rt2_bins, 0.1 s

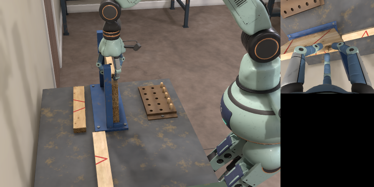R 498 0 220, 0 0 -100, 58 82 0, 28, tips 0 -22 146, 19 11 147, -19 11 147. Base. Camera 422 1109 876, -2 -83 -56, -100 2 1

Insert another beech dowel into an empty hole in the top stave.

0 128 128 129 128 128 128 203 128 128 128 128 128 128 128 128 128 128 128 128
